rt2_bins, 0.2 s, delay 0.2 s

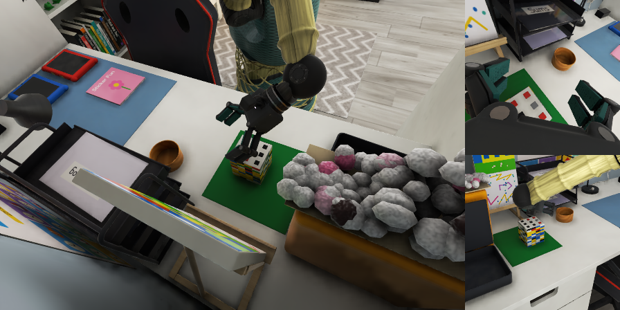R 773 -468 147, -5 -79 -61, -100 8 -3, 112. Camera 1129 -505 645, -53 6 -85, 30 95 -12

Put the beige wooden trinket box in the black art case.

0 98 88 119 141 129 142 0
